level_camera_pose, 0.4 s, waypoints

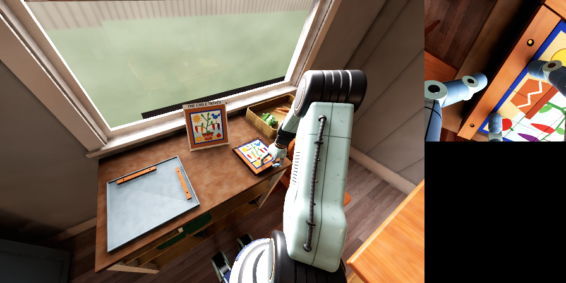R 342 674 479, 0 100 -2, -50 2 86, 62, tips 0 -19 146, 42 24 147, -42 24 147. Base. Camera 717, 0 72 69, 100 0 0
R586669370500600498450502586062t500500500i500500500m500500500 B500500500

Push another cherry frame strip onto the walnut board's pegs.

R586668369500600498450502586060t500500501i499500499m502499500
